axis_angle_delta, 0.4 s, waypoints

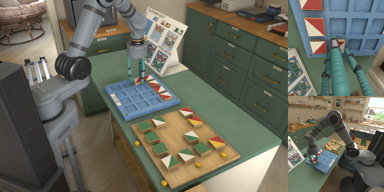R 538 -169 40, 0 0 -100, -100 -2 0, 54. Base. Camera -411 -568 671, 76 29 -58, 36 -93 0

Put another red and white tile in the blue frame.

position: 0.0 0.0 -0.3; gripper: 6.4
base: 0.0 0.0 0.0
